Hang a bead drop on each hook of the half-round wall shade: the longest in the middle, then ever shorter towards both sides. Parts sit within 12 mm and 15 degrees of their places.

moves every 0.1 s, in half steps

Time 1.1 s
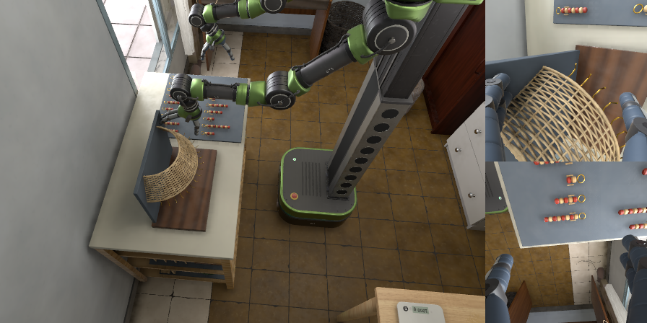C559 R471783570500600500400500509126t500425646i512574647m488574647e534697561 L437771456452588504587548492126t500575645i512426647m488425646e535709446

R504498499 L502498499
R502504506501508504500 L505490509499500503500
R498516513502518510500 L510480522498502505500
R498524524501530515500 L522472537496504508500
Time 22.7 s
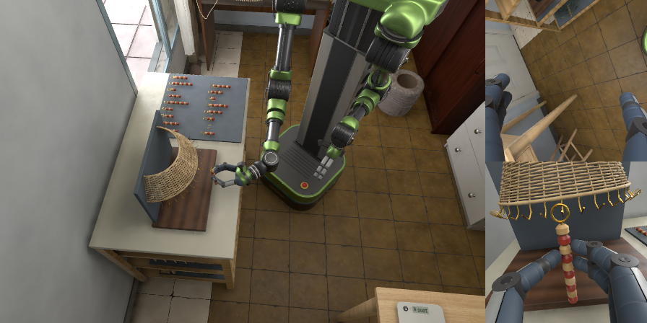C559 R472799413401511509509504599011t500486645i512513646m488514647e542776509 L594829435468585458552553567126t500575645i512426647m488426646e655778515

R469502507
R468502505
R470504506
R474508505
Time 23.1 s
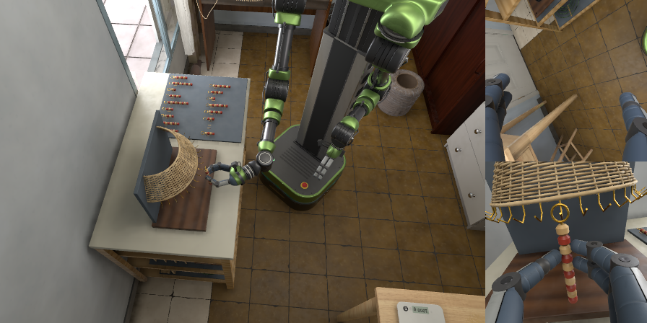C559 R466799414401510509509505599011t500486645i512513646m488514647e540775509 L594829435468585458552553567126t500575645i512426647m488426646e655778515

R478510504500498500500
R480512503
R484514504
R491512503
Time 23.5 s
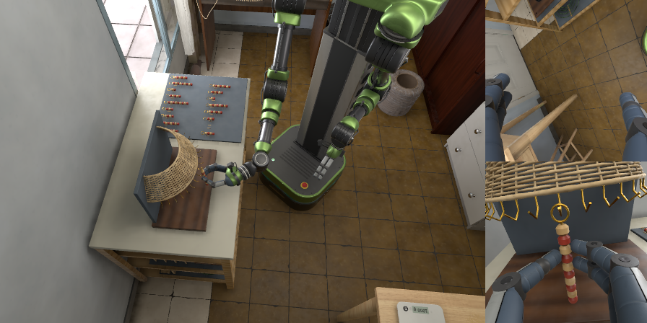C559 R462802414401510508509505600011t500486645i512513646m488514647e538775509 L594829435468585458552553567126t500575645i512426647m488426646e655778515

R495508504
hold
hold
hold
R503500501t500501500i500498500m500499500
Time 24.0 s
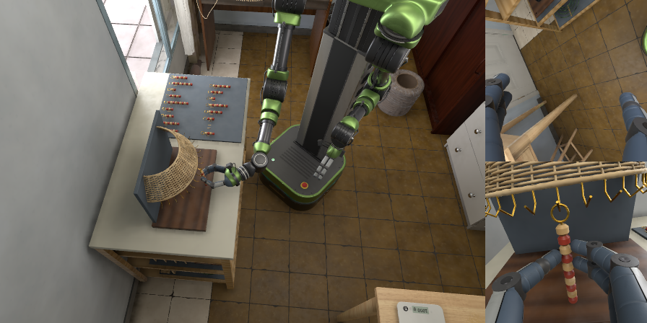C559 R462803414401510508508505600011t500486645i512513646m488514647e538775508 L594829435468585458552553567126t500575645i512426647m488426646e655778516

R507500502t500499500i500499500m500499500
R517498500t500498500i500502500m500502500
R530498500t500497500i500503500m500503500
R548498498
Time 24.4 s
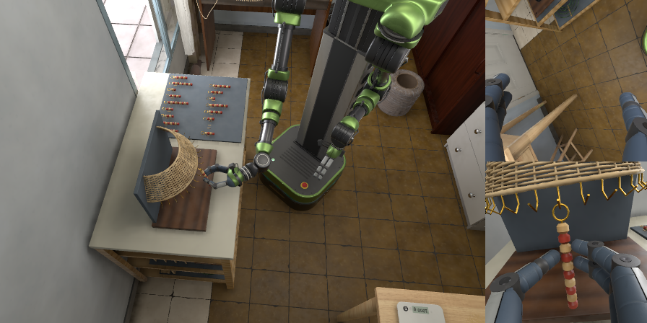C559 R465803414401510508508505600015t500484645i512515647m488516647e539775508 L594829435468585458552553567126t500575645i512426647m488426646e655778515

R563500499t500498500i500502500
R559506511496494499500
R544512527493484498500
R519520548489476498500m500500499
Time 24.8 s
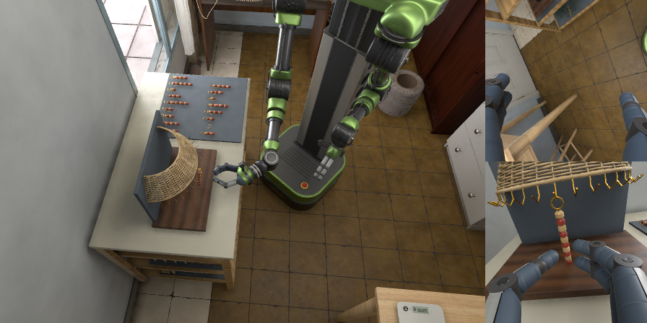C559 R475805416401511502502507600018t500482645i512517647m488518647e543778514 L594829435468585458552553567126t500575645i512426647m488426646e655778515

R502522565486470497500
R487524581485466493500
R479524590486464490500
R470522600488466485500
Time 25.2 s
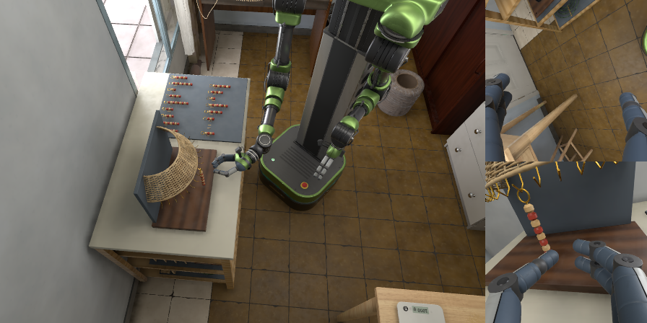C559 R472809430403516480482517597018t500482645i512517647m488517646e545787537 L594829435468585458552553567126t500575645i512426647m488426646e655778515

R465518604489468483500
R459514606491472480500
R458512607492474477500
R456510603493478475500
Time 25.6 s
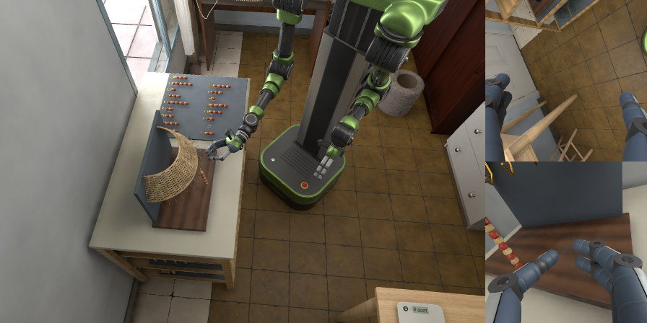C559 R465813448412527462468526591018t500482645i512517647m488517646e550790558 L594829435468585458552553567126t500575645i512426647m488426646e655778515

R454508602495484474500
R451506600498488471500
R449506599500492470500
R444504599502496470500
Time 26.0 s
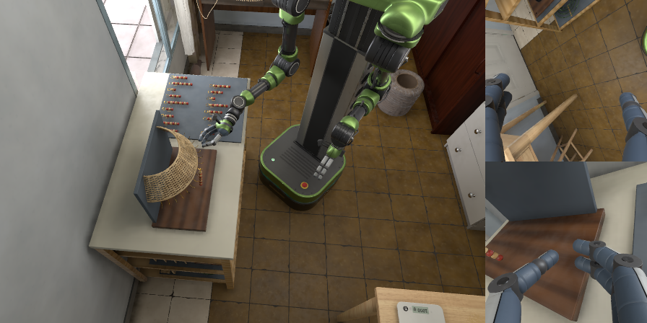C559 R456815466421542455467533588018t500482645i512517647m488517646e557789565 L594829435468585458552553567126t500575645i512426647m488426646e655778515

R442504599505498466500
R439502603509502465500
R438500605511504464500
R438500605512506462500
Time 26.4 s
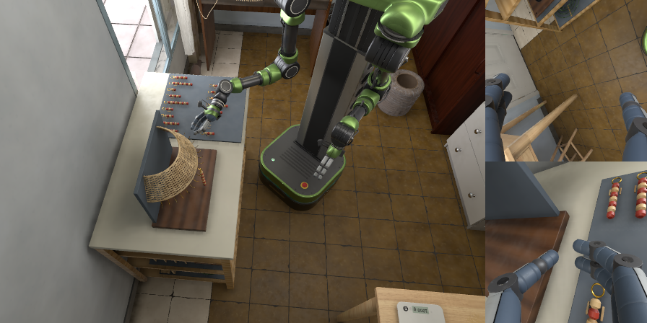C559 R445815485432560457475535590018t500482645i512517647m488517646e557789561 L594829435468585458552553567126t500575645i512426647m488426646e655778515

R438498605516508460500
R437498603517508460500
R439498603519510459500
R440500600519510459500
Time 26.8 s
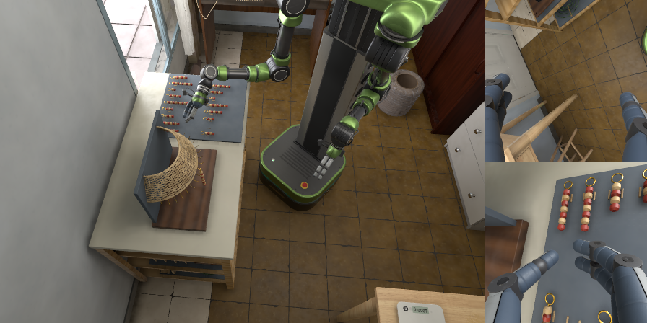C559 R433816504448579468488530594018t500482645i512517647m488517646e545790557 L594829435468585458552553567126t500575645i512426647m488426646e655778515

R442500598521510458500
R443500595522510460500
R445502590522510460500
R451508583522508460500
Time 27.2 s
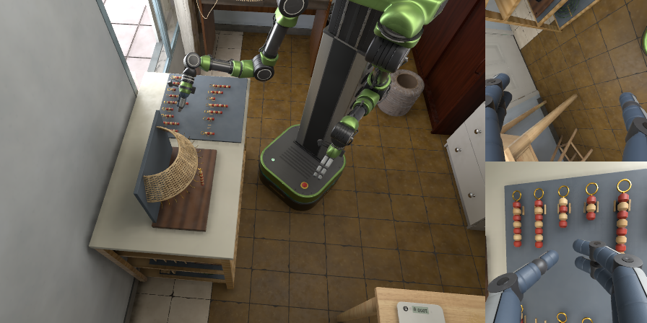C559 R423817521469593481500519598018t500482645i512517647m488517646e527787556 L594829435468585458552553567126t500575645i512426647m488426646e655778515

R456512578522508460500
R459516570521508463500
R465516562519506465500
R473514550517506470500
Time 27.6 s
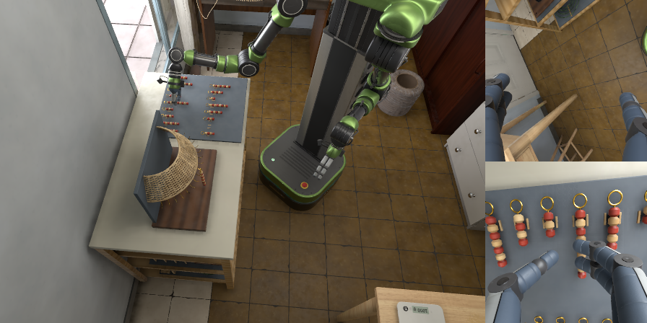C559 R416821534491599495507506600018t500482645i512517647m488517646e509780557 L594829435468585458552553567126t500575645i512426647m488426646e655778515

R480512539513504476500
R489506523507502485500
hold
hold
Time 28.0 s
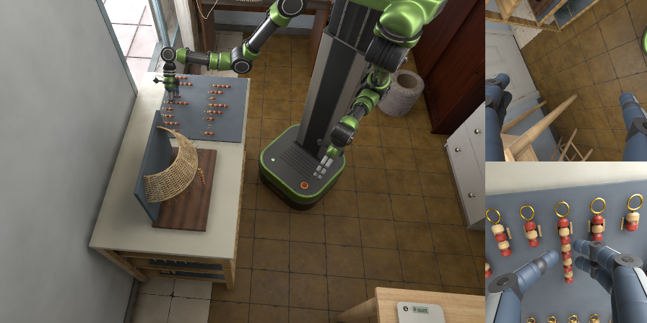C559 R414822538500600499509501600018t500482645i512517647m488517646e501776557 L594829435468585458552553567126t500575645i512426647m488426646e655778515

hold
hold
hold
R504498499
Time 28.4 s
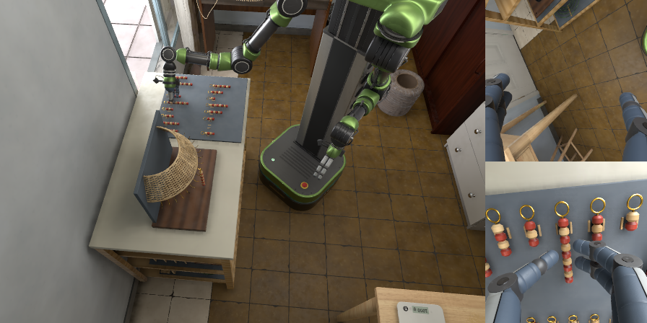C559 R414822538500600499509501600018t500482645i512517647m488517646e501776557 L594829435468585458552553567126t500575645i512426647m488426646e655778515

hold
R504498499
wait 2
R502510499
R502522499503500501500
R502528499
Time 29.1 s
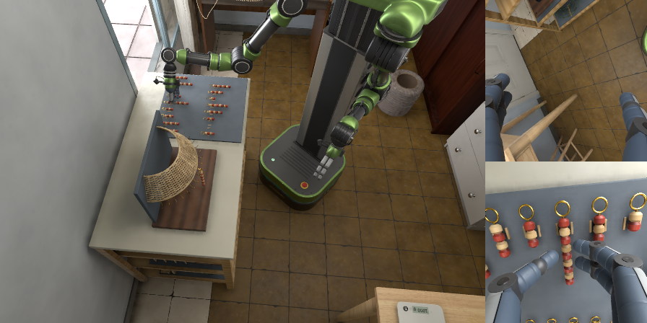C559 R414824538500600499509501600018t500482645i512517647m488517646e502776557 L594829435468585458552553567126t500575645i512426647m488426646e655778515

R502526499
R504520499
R502514499
hold
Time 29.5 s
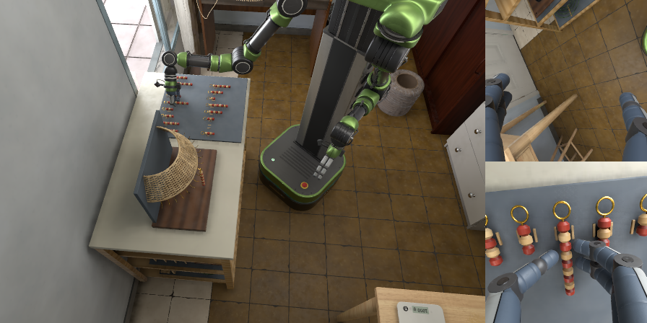C559 R414828538500600500509500600018t500482645i512517647m488517646e502777557 L594829435468585458552553567126t500575645i512426647m488426646e655778515

R502502499
hold
Rt500499500
hold
Rt500503500i500496500m500497500
Rt500504500m500496500
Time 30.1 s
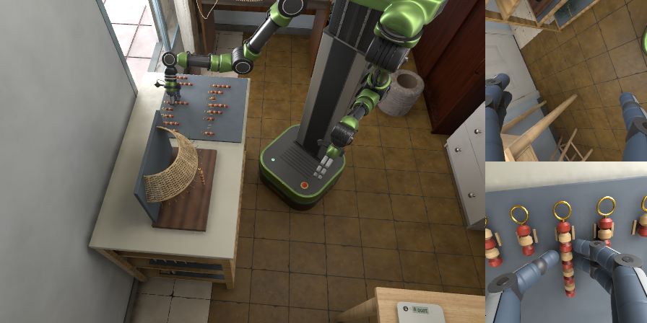C559 R414828538500600500509500600016t500483645i512517647m488516646e502777557 L594829435468585458552553567126t500575645i512426647m488426646e655778515

hold
Rt500502500i500497499m500499500
Rt500504498i500494498m500497499
Rt500504498
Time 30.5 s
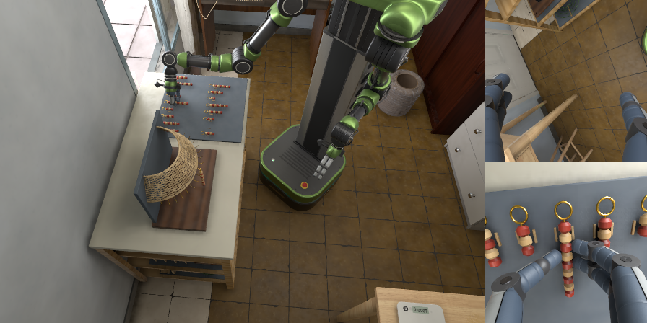C559 R414828538500600500509500600011t500486645i512514646m488514646e502777557 L594829435468585458552553567126t500575645i512426647m488426646e655778515

R502498499m500496499
R502492495
R497486492i500496499
R477486489
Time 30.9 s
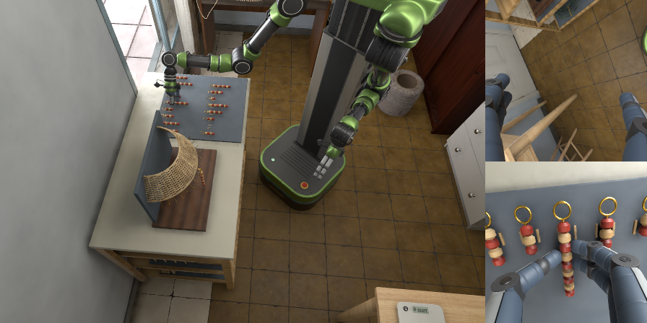C559 R414827537500600500509500600010t500486644i512514646m488513646e502776557 L594829435468585458552553567126t500575645i512426647m488426646e655778515

R456492490
R461506493
R480514499
R498508501
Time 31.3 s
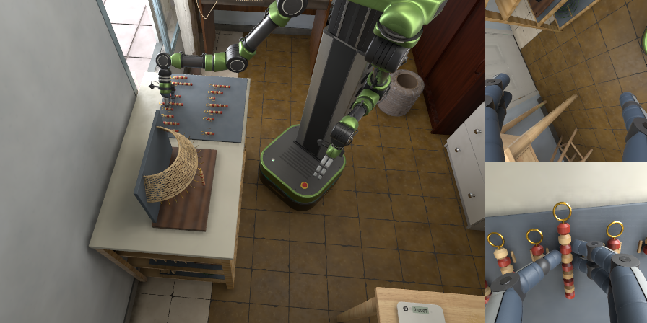C559 R408829536500600500509500600010t500486644i512513646m488513646e496772556 L594829435468585458552553567126t500575645i512426647m488426646e655778515

R503490501
R503470501
R500454500
R502462499
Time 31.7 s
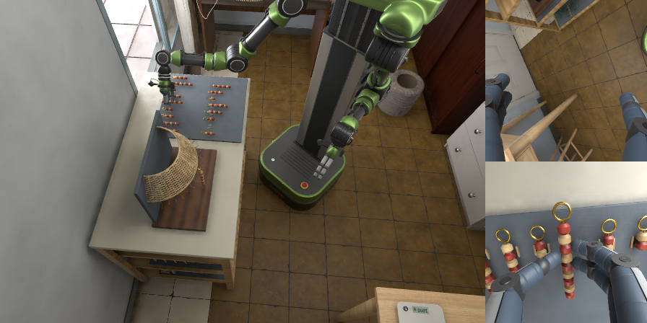C559 R407824536500600500509500600010t500486644i512514646m488513646e496772556 L594829435468585458552553567126t500575645i512426647m488426646e655778515

hold
R504492501
R503496501
hold
R502496499498500501500
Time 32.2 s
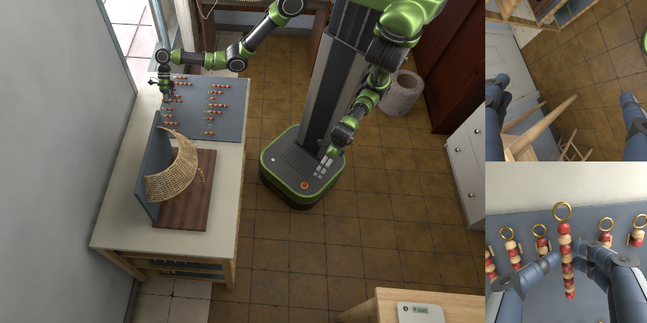C559 R408822536500600500509500600010t500486644i512514646m488513646e496772556 L594829435468585458552553567126t500575645i512426647m488426646e655778515

R507492491496500506500t500503500i500498500
R512484481493500511500t500502500m500498499
R521478469490498519500
R526474461487498524500
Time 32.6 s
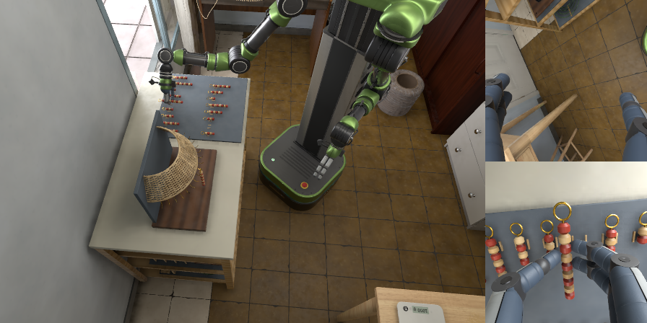C559 R409820533494600496508504600011t500486645i512514647m488514646e500775556 L594829435468585458552553567126t500575645i512426647m488426646e655778515

R534470452485496529500t500503499
R539470443484496531500
R543472438481496537500
R548476434480496539500
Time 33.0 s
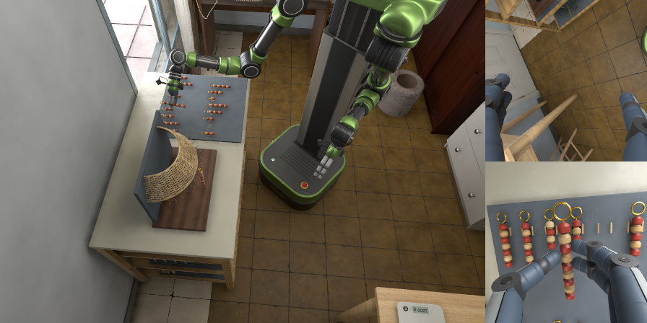C559 R415815523475596486504515599011t500486645i512514647m488514646e514782555 L594829435468585458552553567126t500575645i512426647m488426646e655778515

R553478428480496539500
R558480424481494541500
R561482421481496541500
R565484419481496541500
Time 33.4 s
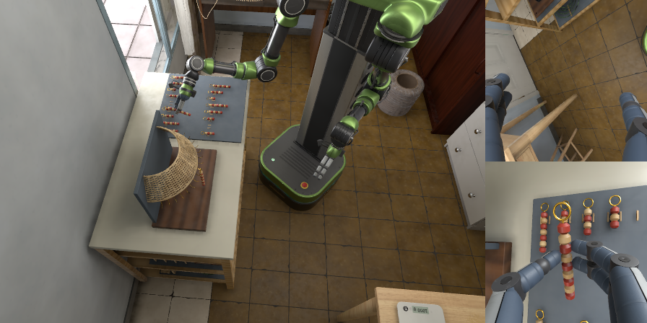C559 R423812511455586475497526597011t500486645i512514647m488514646e533788555 L594829435468585458552553567126t500575645i512426647m488426646e655778515

R566486419481498543500
R568488416483498542500
R567488414483498542500
R566488412486498543500
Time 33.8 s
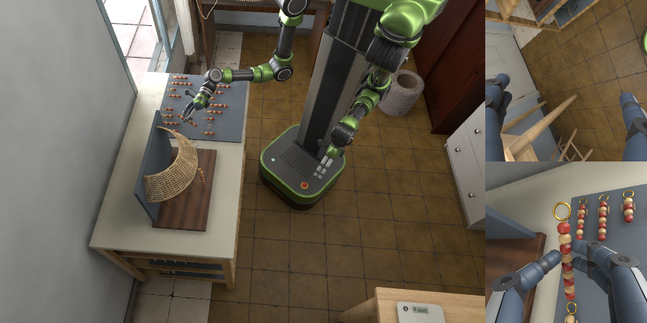C559 R436809493433566465486535593011t500486645i512514647m488514646e551790558 L594829435468585458552553567126t500575645i512426647m488426646e655778515

R567490414488500543500
R565492415490504542500
R563494416493506539500
R559494417494508536500
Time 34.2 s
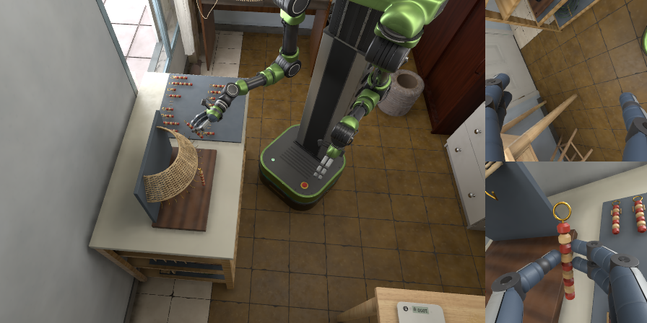C559 R447806477418544463478536591011t500486645i512514647m488514646e559789564 L594829435468585458552553567126t500575645i512426647m488426646e655778515

R556494418498508535500
R554496419501512533500
R555496416505514532500
R555494412506518530500
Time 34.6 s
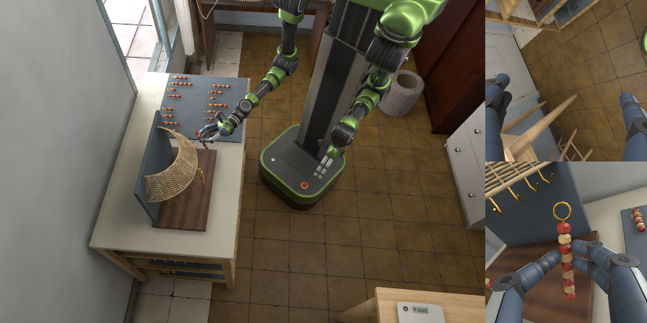C559 R457806462408525469478531592011t500486645i512514647m488514646e555789565 L594829435468585458552553567126t500575645i512426647m488426646e655778515

R553492406508520527500
R554494402511524524500
R551494399513528519500
R548492398516532514500
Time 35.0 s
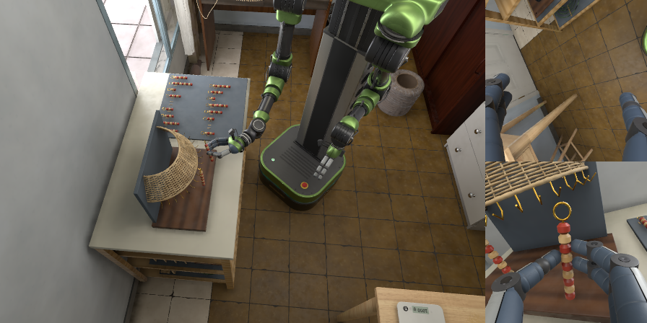C559 R466805445402511485487522597011t500486645i512514647m488514646e548789551 L594829435468585458552553567126t500575645i512426647m488426646e655778515

R542486398518534508500
R537482402518534504500
R531478408519534500500
R525476417518532496500
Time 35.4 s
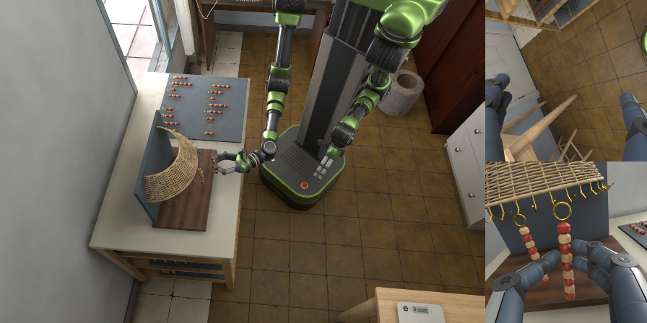C559 R473802427401507507508511599011t500486645i512514647m488514646e544783524 L594829435468585458552553567126t500575645i512426647m488426646e655778515

R520476431517528494500
R513478448512522493500
R509486471509514495500
R502492489503506497500
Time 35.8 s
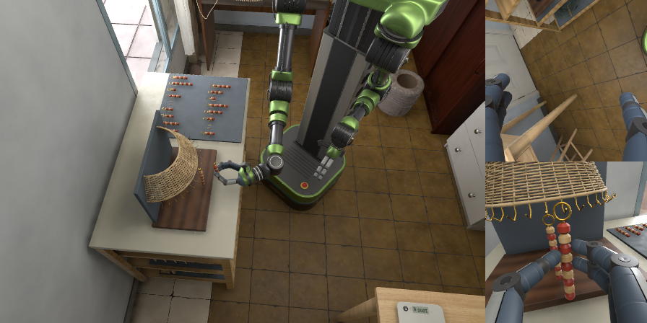C559 R476798417403509523523502597011t500486645i512514647m488514646e544773505 L594829435468585458552553567126t500575645i512426647m488426646e655778515

hold
hold
hold
hold
R499498504
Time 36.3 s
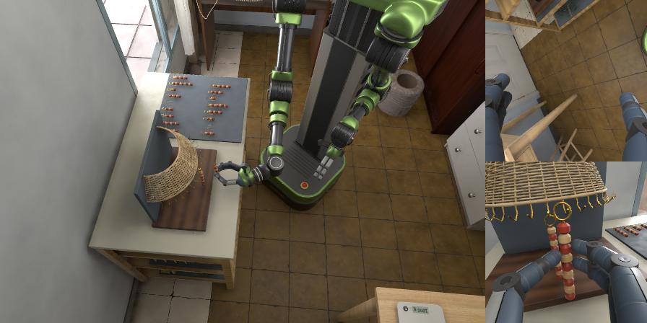C559 R476798416403510523523501597011t500486645i512514647m488514646e544772504 L594829435468585458552553567126t500575645i512426647m488426646e655778516

hold
hold
R499500504
hold
hold
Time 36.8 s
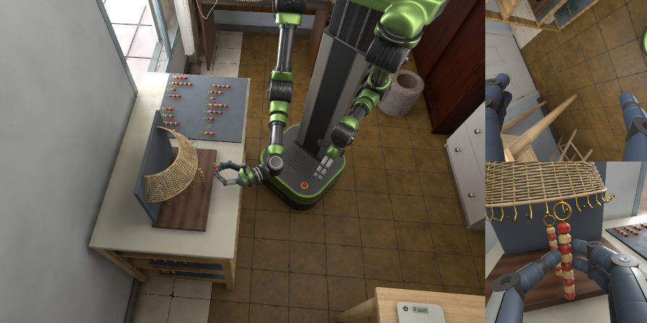C559 R476798417403510523523501597011t500486645i512514647m488514646e544773504 L594829435468585458552553567126t500575645i512426647m488426646e655778515

hold
B504501500
B514505501
B526509502
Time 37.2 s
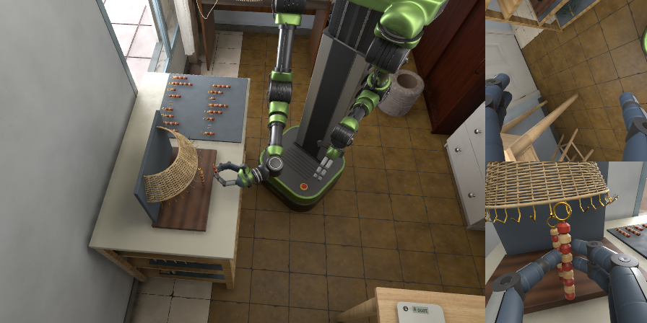C559 R475797414403509523523502597011t500486645i512514647m488514646e543773502 L593829432468585457551553567126t500575645i512426647m488426646e654778513

B529510503
R495506491 B522507502
hold
hold
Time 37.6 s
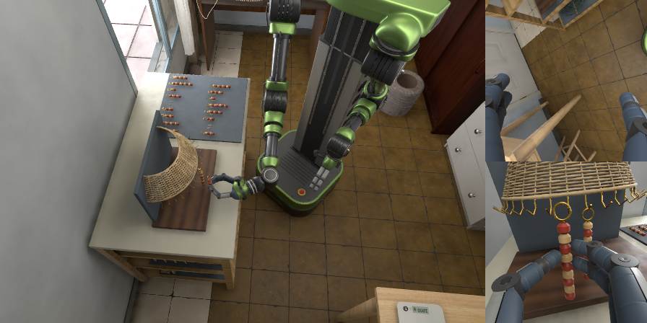C559 R470799403403510523523500597011t500486645i512514647m488514646e538773493 L589830423468585458551552568126t500575645i512426647m488426646e649778505

hold
hold
hold
hold
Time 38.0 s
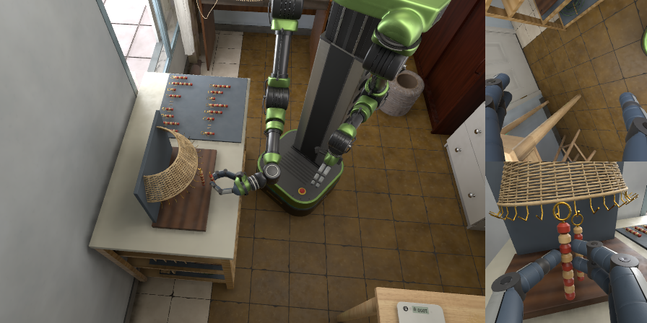C559 R472798406403510522523501597011t500486645i512514647m488514646e539773494 L590829425468585458551553568126t500575645i512426647m488426646e650778506

hold
hold
hold
hold
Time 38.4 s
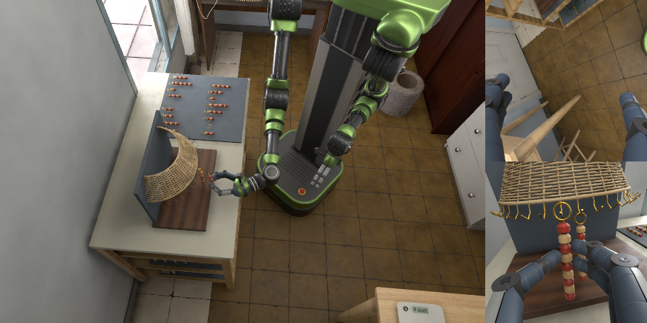C559 R472798405403509523523501597011t500486645i512514647m488514646e539773493 L590829425468585458551553568126t500575645i512426647m488426646e650778505

hold
hold
R501500497
R503500497502502499500
